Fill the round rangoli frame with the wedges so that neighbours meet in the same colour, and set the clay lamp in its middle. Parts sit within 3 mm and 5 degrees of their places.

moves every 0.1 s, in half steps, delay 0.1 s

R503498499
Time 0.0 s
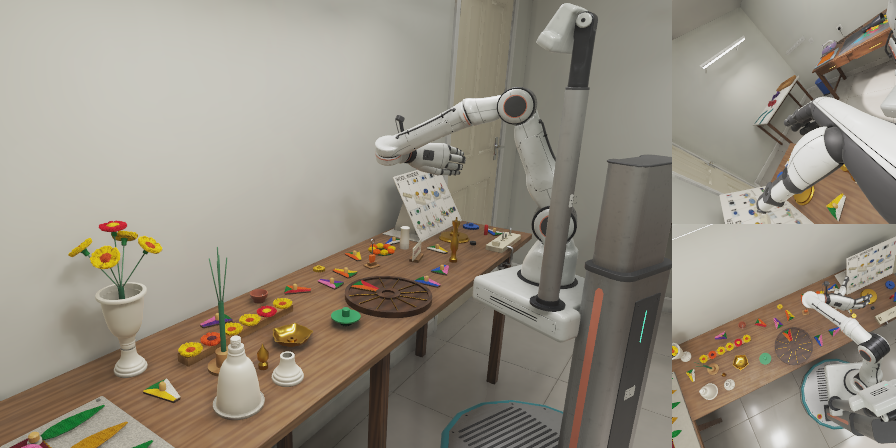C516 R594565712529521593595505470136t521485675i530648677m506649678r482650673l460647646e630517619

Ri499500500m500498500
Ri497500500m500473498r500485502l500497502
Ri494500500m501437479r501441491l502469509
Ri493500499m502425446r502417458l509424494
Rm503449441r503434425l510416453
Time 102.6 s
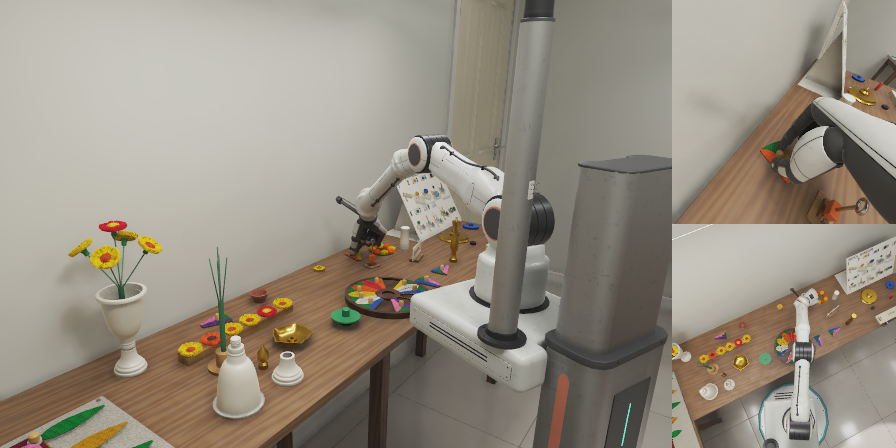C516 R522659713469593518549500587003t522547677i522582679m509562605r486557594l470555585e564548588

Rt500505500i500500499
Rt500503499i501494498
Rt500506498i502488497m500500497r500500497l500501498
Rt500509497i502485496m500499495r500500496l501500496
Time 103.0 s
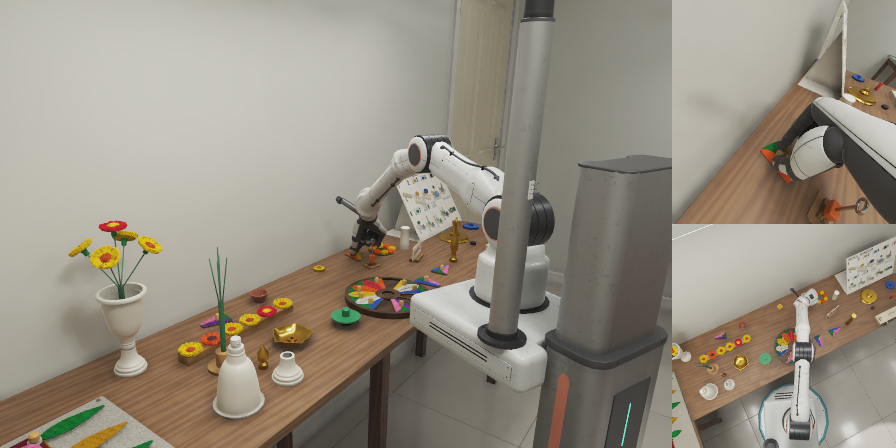C516 R522659713469593518549500587001t522549677i523581679m509562604r486557593l470556584e564548588

Rt500511497i502486496r500500496l501501496
Rm500500495r500500496l501501496
Rm500500495r500500496l501501496
R502500496m500500496r500501496
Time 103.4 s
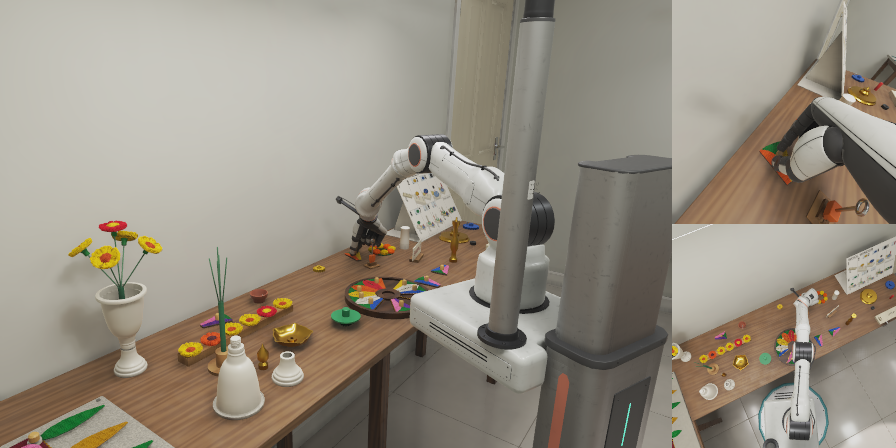C516 R522659713469593518549500587001t522549677i523580679m509562598r486557587l470557578e564548588

R502494496m500500496r500501496l500501497
R501482498m500500496r500501496l500501497
R500464500t500508497i501492497m500500496r499501496l500501497
R500448496t501505498i501495498m500501497l500501498
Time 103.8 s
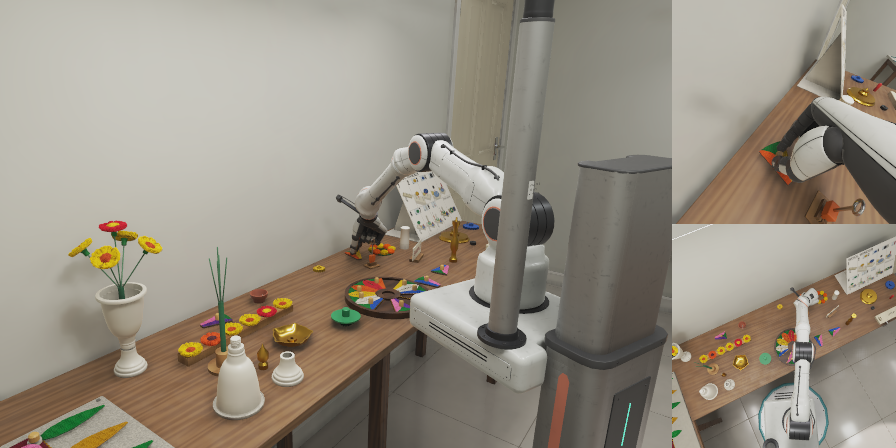C516 R522655713469593518549500587001t521548677i523579679m509562593r486558582l470558574e564545588

R495438484500502500500t501506498m500502499r499502499
R486434469500504500500i501494498r500502501l500500501
R480434450498508499500m500500501
R479436434499510497500t501508498i501493498r500501500
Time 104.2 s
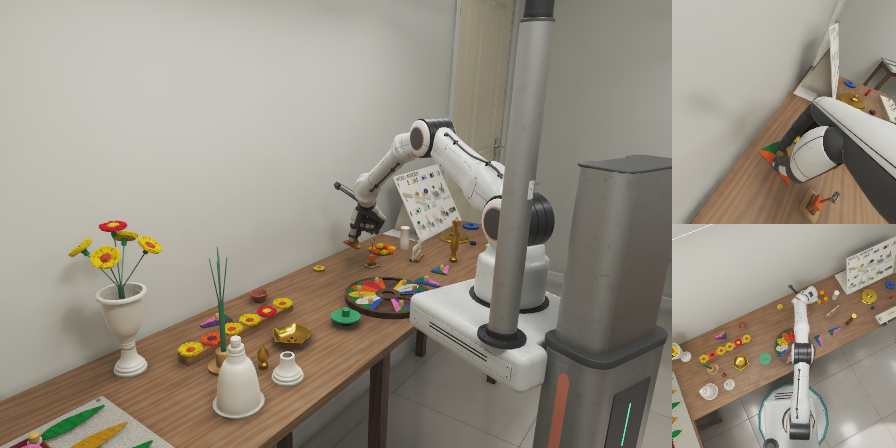C516 R519642707469593519553500585002t521548676i523580678m509563592r486560582l469559574e564533582

R480446419499512497500t501509498i501492498m500500499r500501499l501500499
R487458409498512499500t501510497i501490497m500501498r500501498
R497472403497514501500t501511497i502489496m500501498l500501498
R507482401497516501500t501512497i502488496r499501498
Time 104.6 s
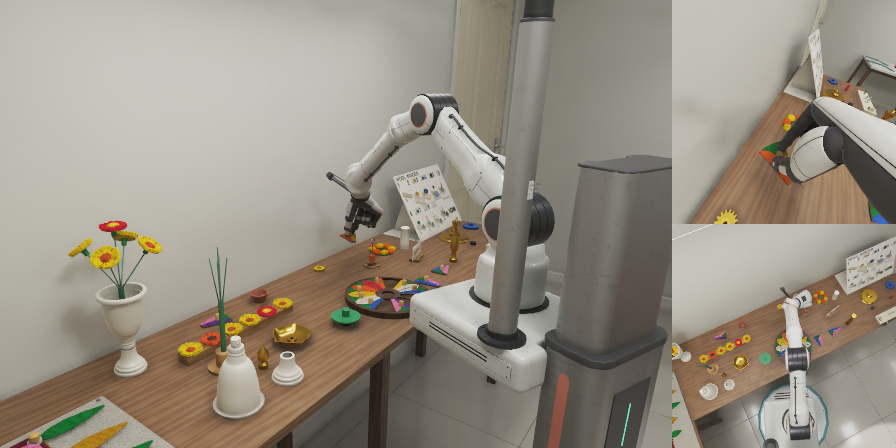C516 R516632688471593523561499579002t521548676i523579678m509564590r486561581l469559573e562517570

R518494400496516498500m500500499
R529502405496516498500
R543510409497516501500
R553518415497516501500
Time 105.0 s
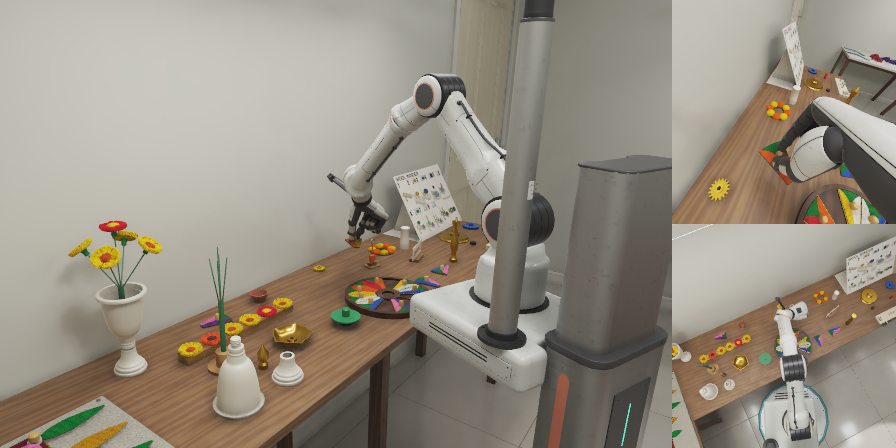C516 R522632668474593527570500571002t521548677i523579678m509564590r485561580l469560572e563507559

R562524419498518499500
R564528425498518499500
R564534429498516499500
R567538433498516499500
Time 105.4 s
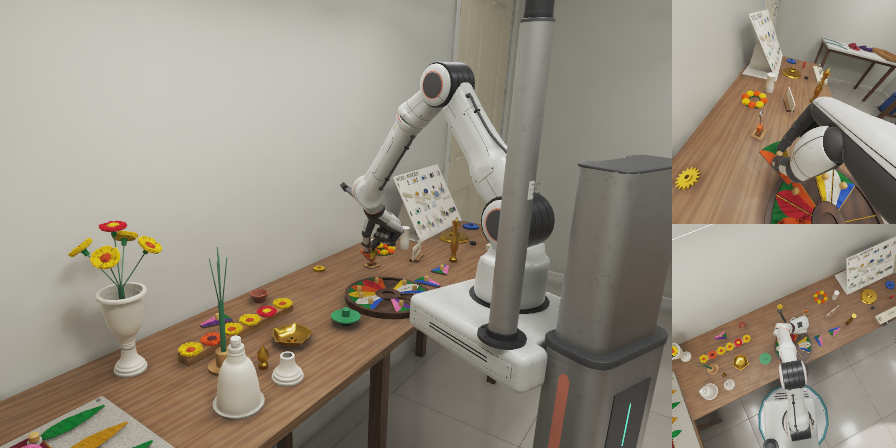C516 R535638651477593530579500562002t521549677i523579678m509564590r485561580l469560572e566502554

R561538441498516499500
R554538449496512498500
R541536462497508496500
R529532474496508498500t502510497i502490497m500500499
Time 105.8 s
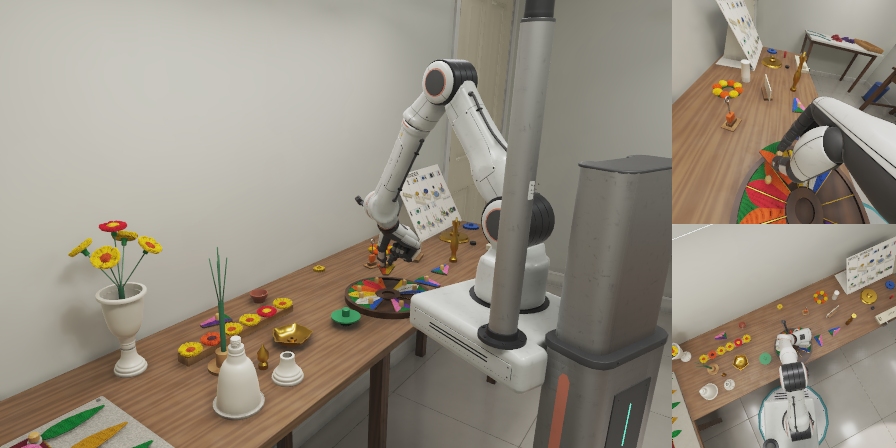C516 R547646641480593531584500554002t521549677i523579678m509564590r485561580l469560572e566502554

R515520487t501509497i501491497
Rt501506499i500495499m500499500
Rm500499502r500499501l501499501
Rm500499503r500499502l501499502
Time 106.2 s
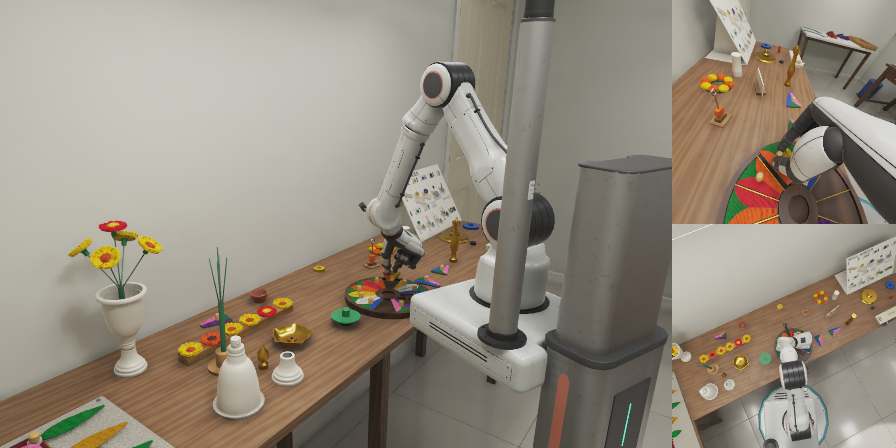C516 R549649639481593530585500553002t522548677i523580679m509563590r485561580l469559573e565503555

R501500498i501494498m500500503r500499503l501499502
R501510498501502498500
R501522498501506498500
R501528498
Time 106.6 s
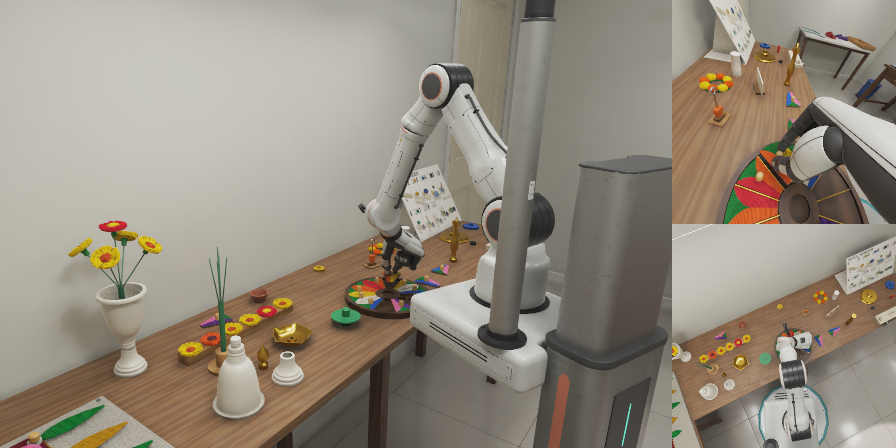C516 R549652639482593531586500551002t522548677i523580679m509563593r486560583l469558575e563505557

R503524499
R503518499
R503514499
hold
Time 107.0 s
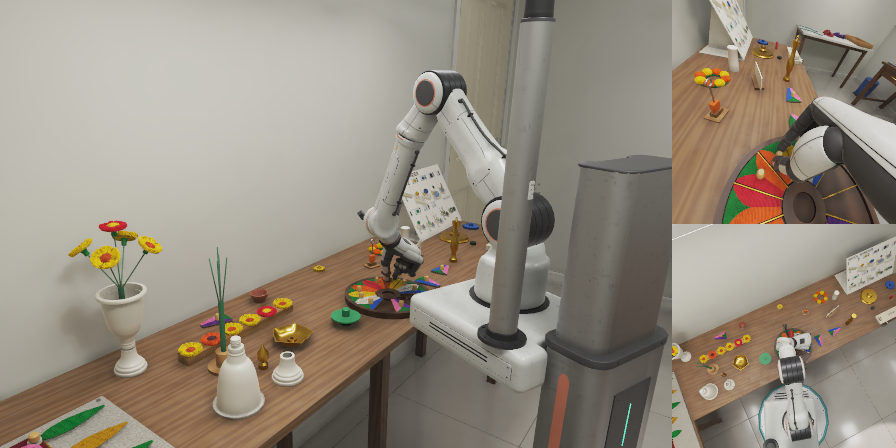C516 R548656639482593531586499550002t522548677i523580679m509563593r486560583l469558575e562507559

Rt501506498i501493498m500500501l501499501
Rt501507498i501492498m499500500r500500499l501500500
Rt501509497i501491497m500500498r500501498l500501499
Rt501507498i501493498m500500498l500501499
R501500498t500502499i500498499m501500500r500500501l500499500
R501496498t500499500i500501500m500500502l500499501
Rt500499500i500502500
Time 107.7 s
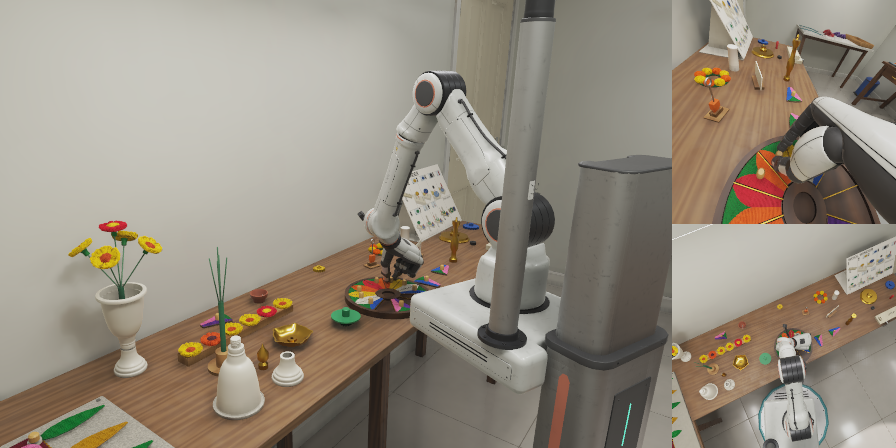C516 R549656639482593531586500550003t522548677i523580679m510563592r486560582l469558574e562507559

R501494498i500501500
R501488498t500499500i500501500l501500500
R503482499t500497500i499503500
R503474499t500492500i499511499m500500503r500499503l501500502
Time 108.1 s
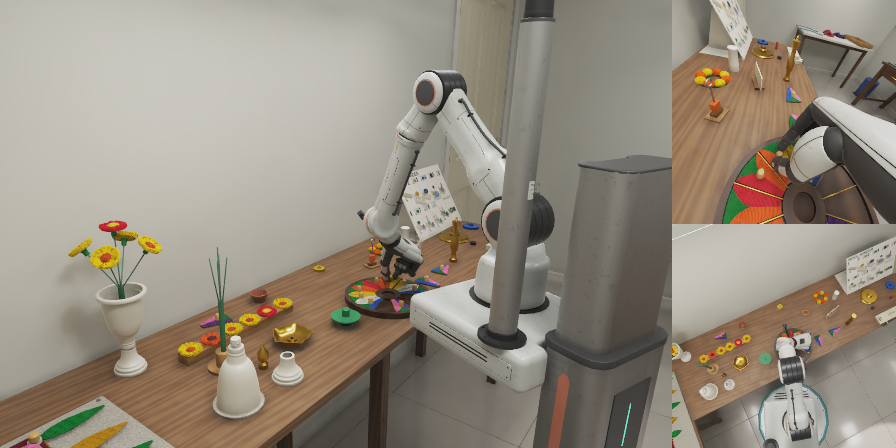C516 R548655639482593531586500550005t522546677i523582679m509563594r486560583l469558575e562506558

R503468499t500488500i499515499m499501505
R501462498t500487500i499515500m499498508l501497505
R502462501499498502500t499493500m500498506r500500503l501497505
R506458510497488501500t500498500m500499505l501498504
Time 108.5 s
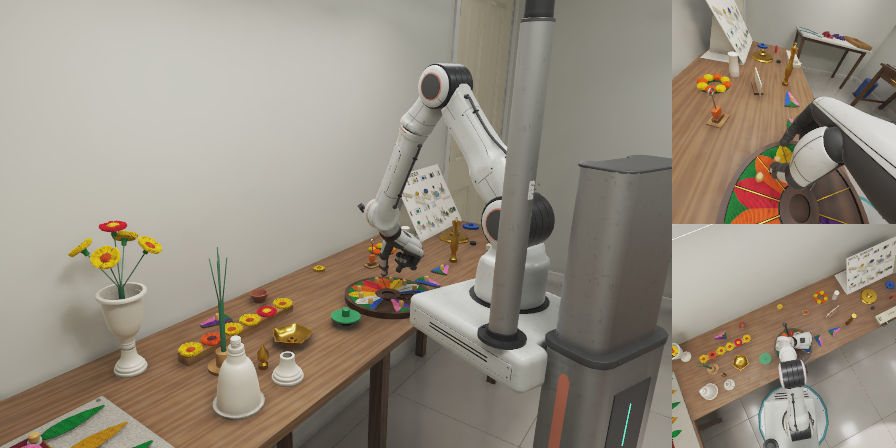C516 R548648639482593531586500551026t522533677i522598678m509562601r486559586l469556579e566501554

R514456521496478500500t500501500m500500503r500500503l501500503
R519462529495470502500r500500503
R520472532494466504500r500500503l500500502
R522480531494466504500m500500501l500501502
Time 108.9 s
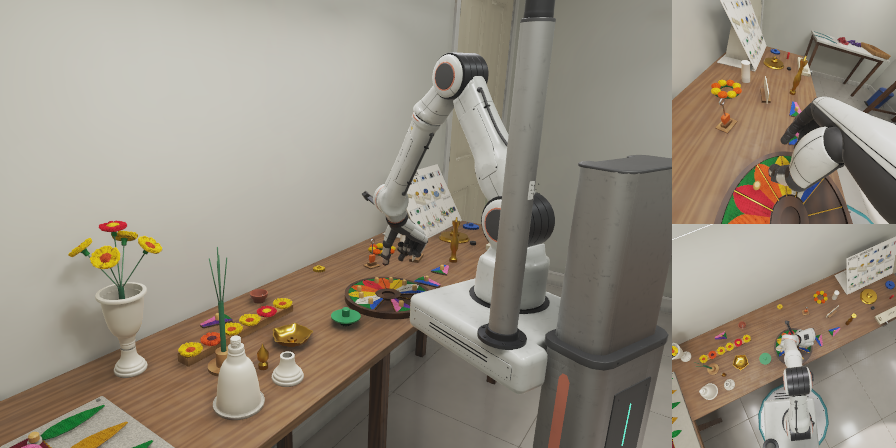C516 R551640644477594524576502565027t521533677i521601678m509562604r486559591l470555583e575496551

R524484528494466504500r500499502
R525486526496464504500
R523488525496464504500r500499501
R524490523496464504500r500499501
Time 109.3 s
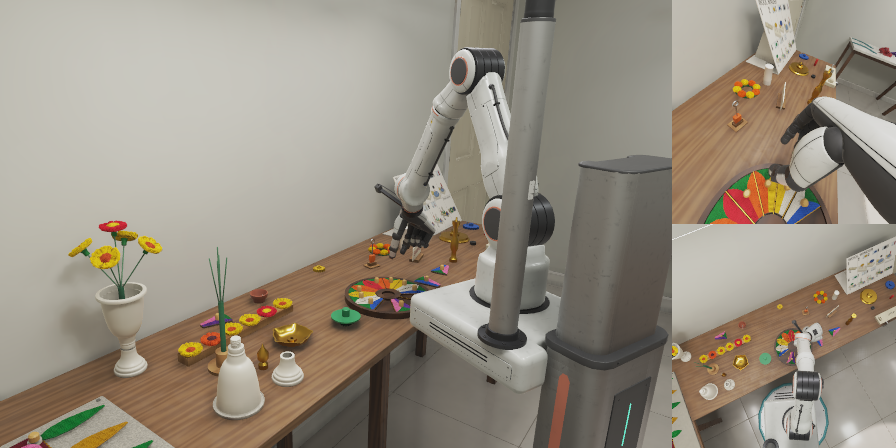C516 R556637650470595512555507583027t521533677i521601678m509561605r486558593l470556585e583495552

R526492524497464505500
R526496520497466505500
R527496518497466505500
R527496518499466506500
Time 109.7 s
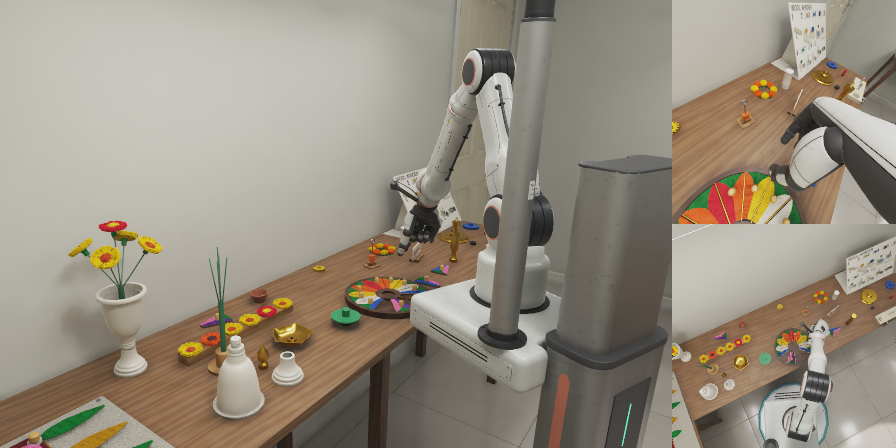C516 R561636654466594500530511595027t521533677i521601678m509561605r486557594l470556585e590496556

R528498516501466507500
R528500516501464507500
R527502513501464507500
R527504509503466508500
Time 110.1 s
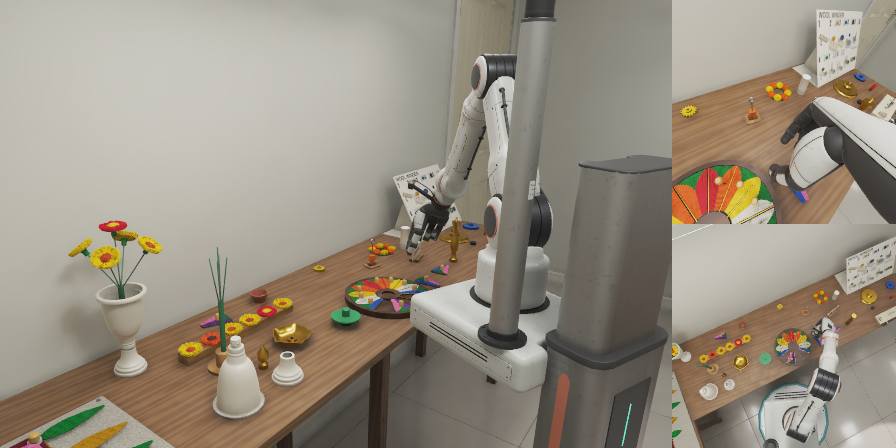C516 R567637657464593490503512599027t521533677i521601678m509561605r486557594l470556585e597500562

R529506505505466509500
R531508504505466509500
R530510503503466508500
R529512501503466508500
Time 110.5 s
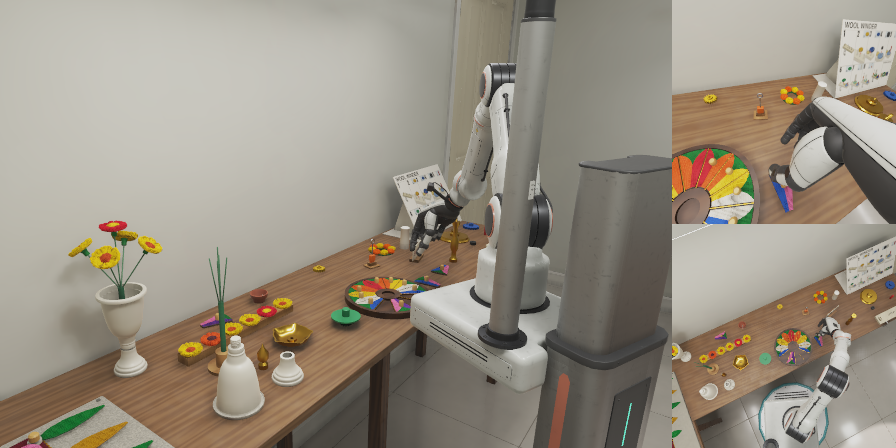C516 R573638658463591482476509597027t521533677i521601678m509561605r486557594l470556585e604505569

R527514500505466509500
R526516497505466509500
R525518495505466509500
R521520493504470506500
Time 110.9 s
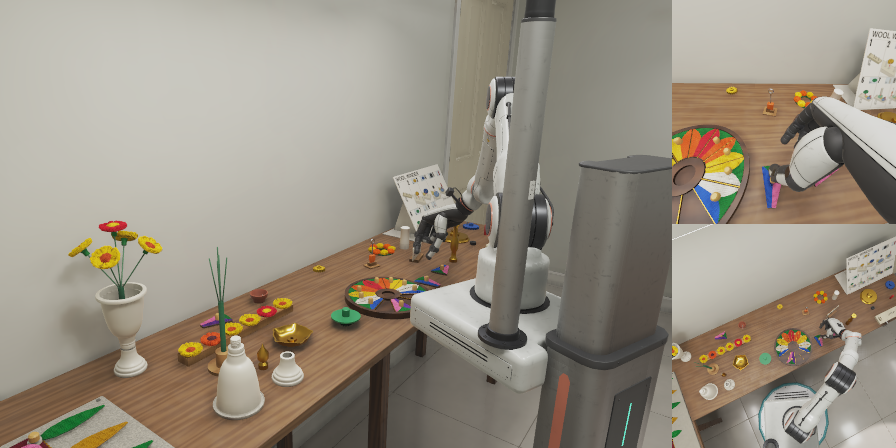C516 R579642658464590475450504587027t521533677i521601678m509561605r486557594l470556585e610514576

R518524491504472506500
R512526490502478505500
R505528489500484504500
R495530487501492503500
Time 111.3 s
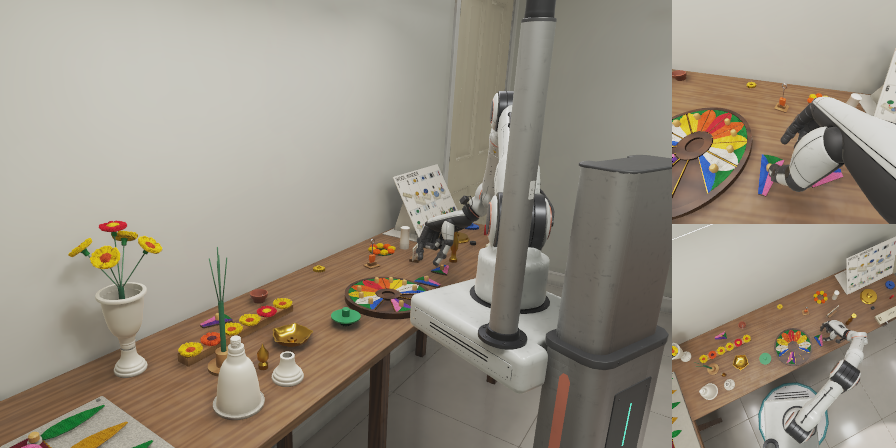C516 R583648656466589470434500575027t521533677i521601678m509561605r486557594l470556585e614522582

R488534483
R490522488500500500500
hold
hold
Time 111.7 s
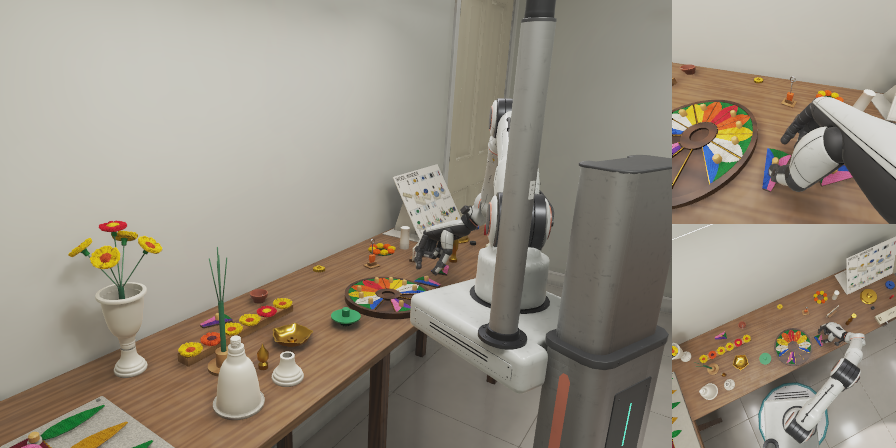C516 R581654654466589469432500574027t521533677i521601678m509561605r486557594l470556585e613524583

hold
R499498497
hold
R497498496
hold
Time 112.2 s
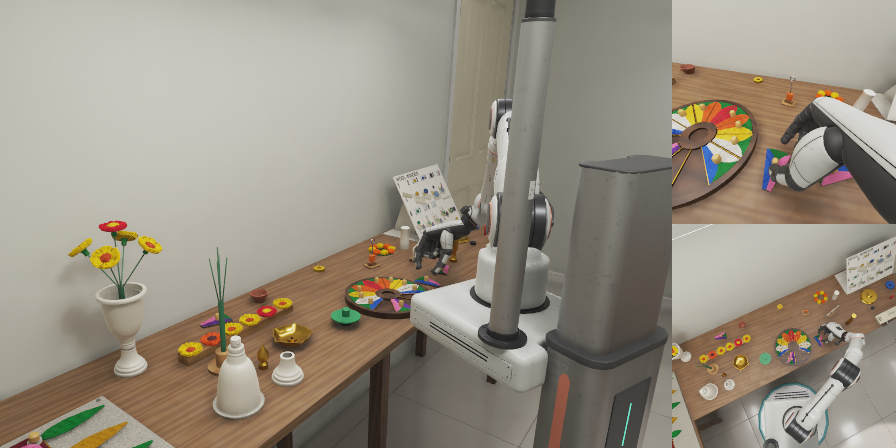C516 R581654654466589469432500574027t521533677i521601678m509561605r486557594l470556585e613524583

hold
hold
R501508494t500505500i500494500
R501516489
R502518487t500505500i500493500
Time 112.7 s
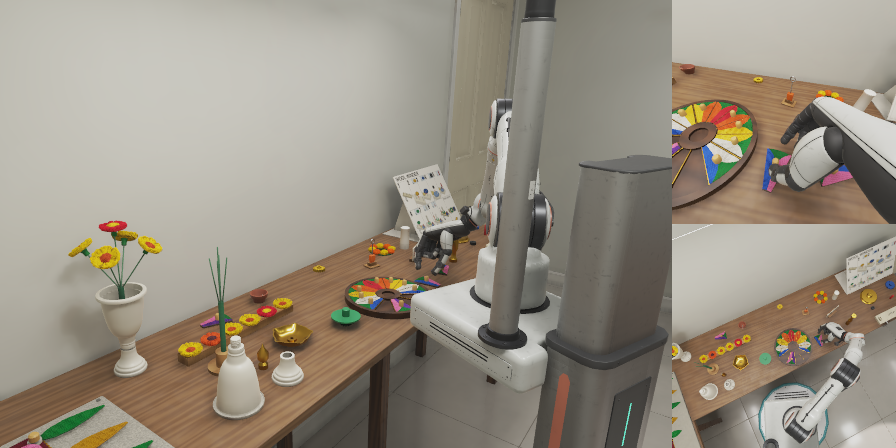C516 R581655653467589469432500574023t522535677i521598679m509561605r486557594l470556585e613525584

R502514492t500504500i500493500
R501510494t500504500i500493500
R500508496t500504500i501493500
R500506496t500505500i501493500
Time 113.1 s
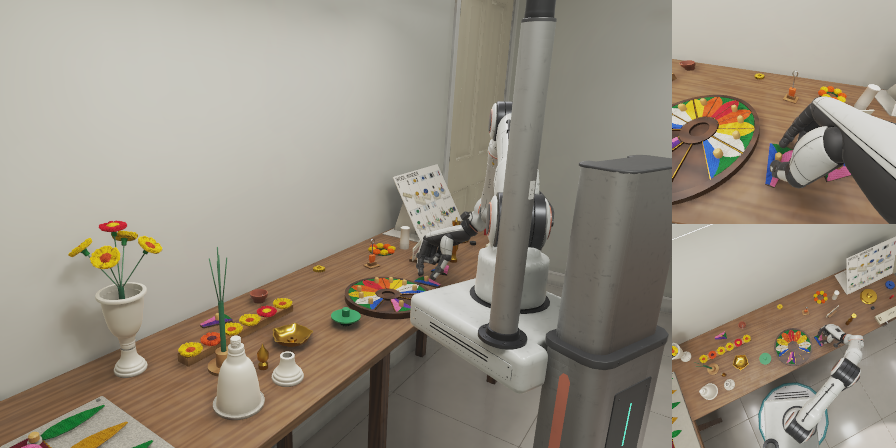C516 R581658652466589469432500574013t522541677i522589679m509562605r486557594l470556585e614526584

R499506497t500504500i501493500
R501504498t499505500i500493500
R501504498t499505500i500493500
Rt500505500i501492500
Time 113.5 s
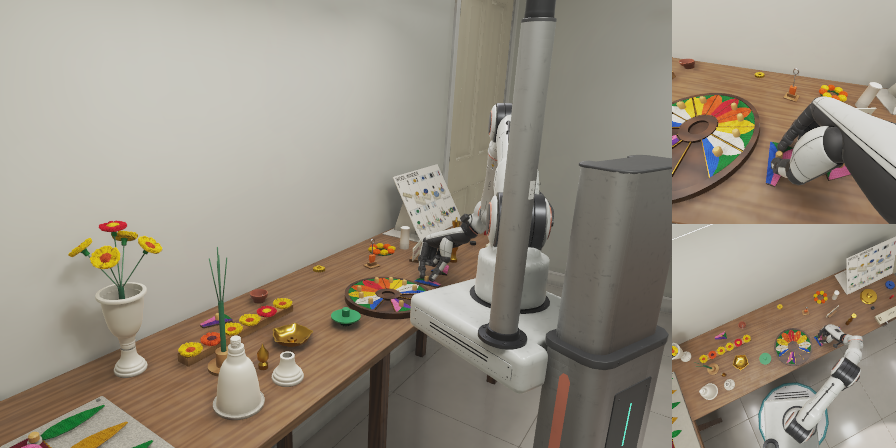C516 R581660652466589469432500574004t522546677i523581679m509562605r486557594l470556585e614527585

Rt500501500i501496499
R500502496t500505498i501492497m500500499r500500499l500500499
Rt500510497i502489496m500500496r500500496l501500496
Rt500513496i502486495m500499495r500500496
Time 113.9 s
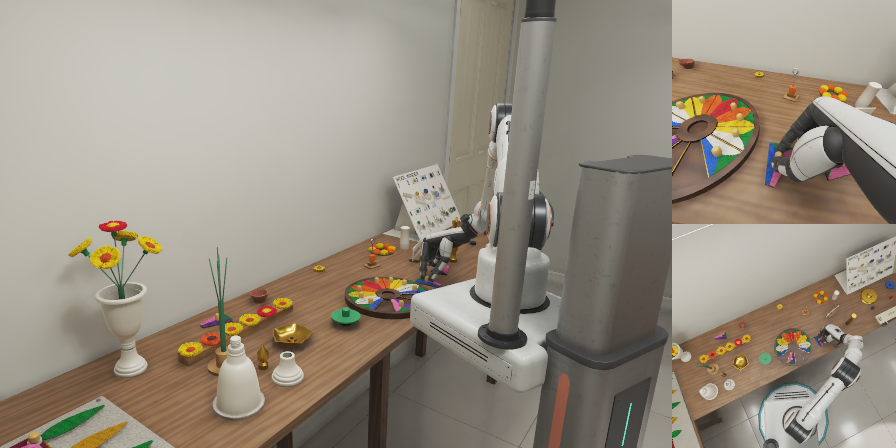C516 R581660652466589469432500574002t522547677i523579679m509562605r486557593l470556584e614527585

Rm500500495r500500496l501501496
Rm500500495r500500496l501501496
Rm500500496r500500496
Rm500500496r500501496l500501497
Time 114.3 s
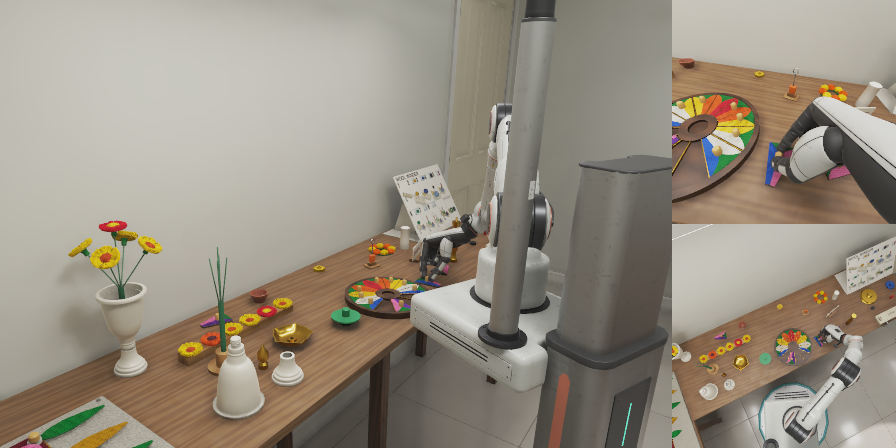C516 R581660652466589469432500574001t522547677i523578679m509562598r486557587l470557578e614527585

Rm500500496r500501496l500501497
R499498497m500500496r500501496l500501497
R499492497m500500496r499501497l500501497
R499482497t500510497i502489496m500501497r499501497
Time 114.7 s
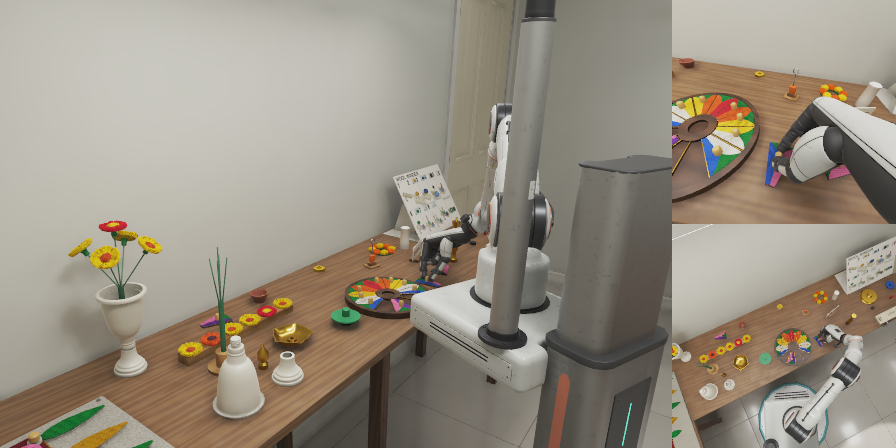C516 R581660652467589469432500574001t522547677i523578679m509562593r486558582l470558575e614527585

R501464498t500507499i501492498r499502498l500501498
R501448498500502500500t500506498i501494498m500501500r500502500l501500500
R496434503500510500500t500507498i501493498m500501501r500501501l501499501
R492430503498520499500i501494498m500500502r500500502l501499502
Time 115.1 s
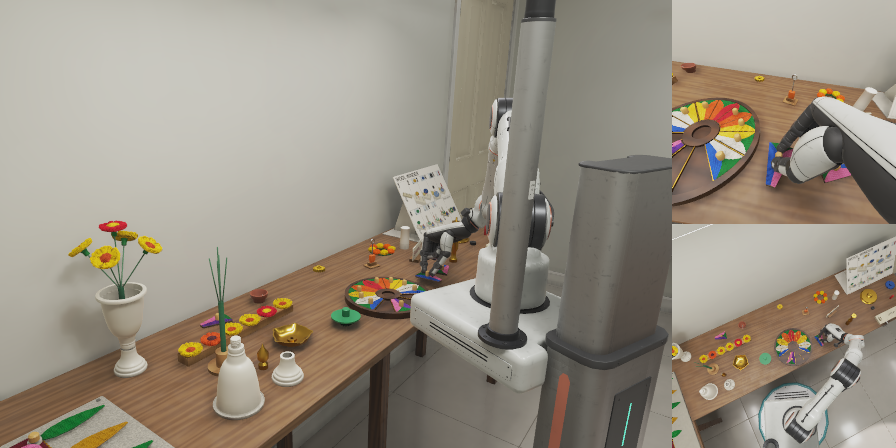C516 R581651652466589470434500575002t521547677i523578679m509563591r486560581l469559573e613519580

R488434505498528499500t501508498i501493498
R487440505497532496500t501509498i501491497m500500499r500501500
R486448502497536496500t501510498i502490497r499501498l500501499
R486454502497536496500t501511497i502489496m500501498r499501498l500501498
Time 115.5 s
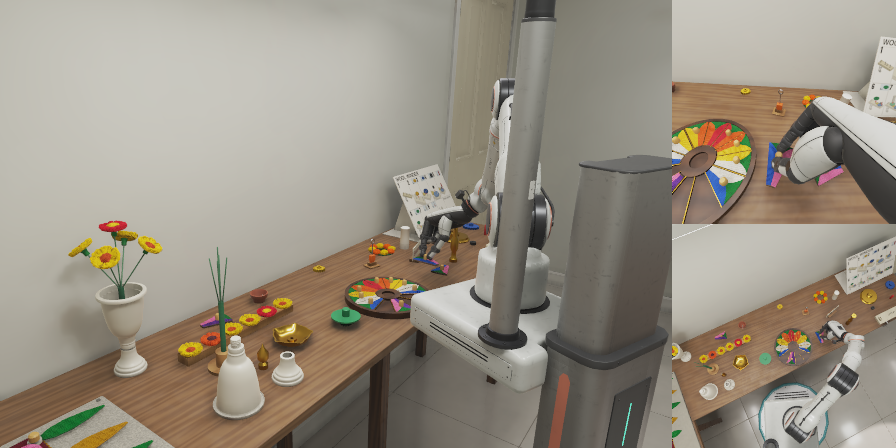C516 R579637654461589477452502588002t521547677i523578679m509563591r486560582l470558575e609507569

R487460500497536496500t501512497i502488496r500501498
R487464498497536496500t502513497m500500498
R487468496496536496500t502513496i502488496r500501499
R487470496496536496500m500500499
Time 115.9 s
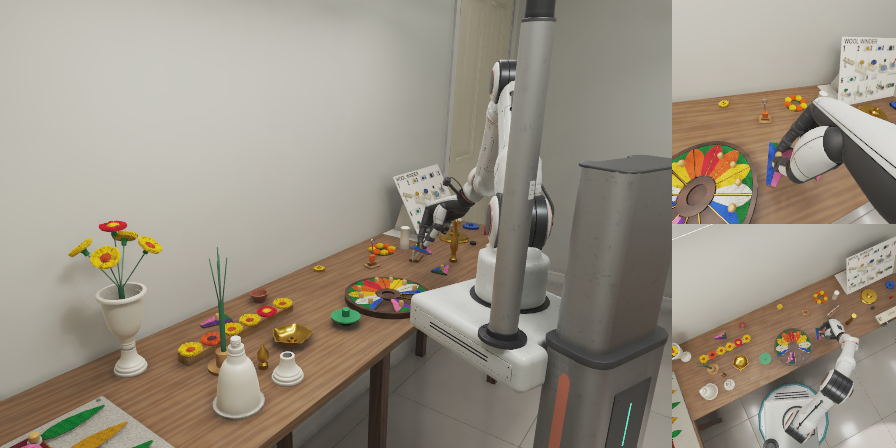C516 R576629654457589486479505598002t522547677i523578679m509564589r486561580l469559573e604498559

R487472494498536495500i502487496
R488476492498534495500
R487478489497536496500
R488482488497536496500
